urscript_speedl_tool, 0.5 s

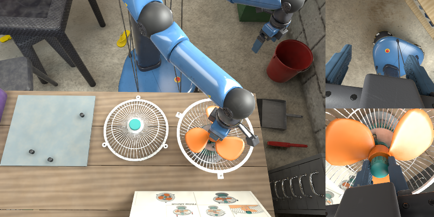R 189 742 228, 0 100 0, 60 0 80, 30. L 440 817 637, 0 100 0, -82 0 -57, 94. Base. Camera 918, 1 92 38, 100 -2 0

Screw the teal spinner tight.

speedl(in_tool([-0.002, -0.001, -0.001, 0.00, 0.00, 0.01]), a=5) # right
rq_move(140) # right
speedl(in_tool([0.000, 0.000, 0.000, 0.00, 0.00, 0.00]), a=5) # left
rq_move(0) # left
set_base([0.000, 0.000, 0.000])
